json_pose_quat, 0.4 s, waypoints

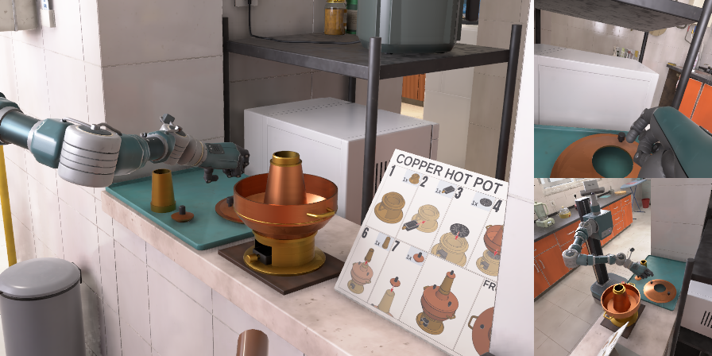R 646 -185 118, 43 41 -80, 90 -26 35, 36, tips 15 11 112, 15 82 114, 6 43 75, -10 40 66, -21 38 60. Base. Camera -86 -1619 629, 48 82 -31, 86 -50 0
{"arm": {"position": [0.646, -0.185, 0.118], "rotation": [0.019, -0.732, -0.606, -0.312], "gripper": 0.036, "thumb": [0.015, 0.011, 0.112], "index": [0.015, 0.082, 0.114], "middle": [0.006, 0.043, 0.075], "ring": [-0.010, 0.040, 0.066], "little": [-0.021, 0.038, 0.060]}, "base": [0.000, 0.000, 0.000]}

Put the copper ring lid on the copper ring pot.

{"arm": {"position": [0.648, -0.157, 0.068], "rotation": [0.026, -0.698, -0.619, -0.360], "thumb": [0.015, 0.012, 0.112], "index": [0.014, 0.082, 0.113], "middle": [0.006, 0.044, 0.074], "little": [-0.021, 0.040, 0.060]}}
